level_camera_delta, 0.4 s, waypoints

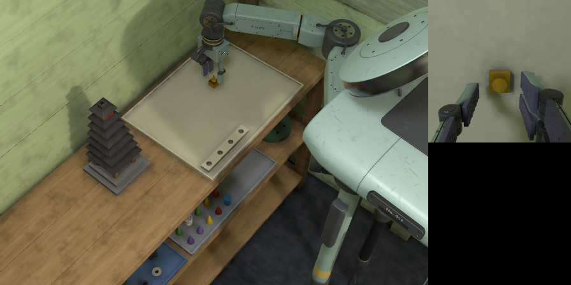R -11 1437 1303, 0 100 0, -70 0 71, 45. Base. Camera 2247, -1 81 58, 100 1 0

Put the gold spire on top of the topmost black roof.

R499532500501500501477 B500500500
